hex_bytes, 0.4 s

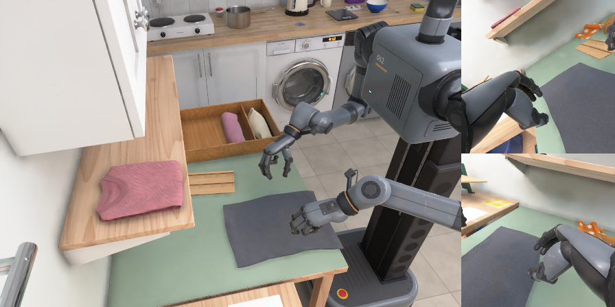R 123 762 796, 0 89 -46, -98 -10 -18, 39, tips 17 19 123, 26 74 125, 6 74 124, -13 40 66. L 179 759 570, -23 97 10, 96 21 18, 39, tips 16 -19 124, 26 -74 125, 6 -75 125, -13 -40 66. Base. Camera 1699, -3 64 77, 100 5 0

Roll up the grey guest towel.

880A3788385162A82697980080080080080080080080080080080080083D5AB8AC7187907D0988800800800800800800800800800800800800800800800
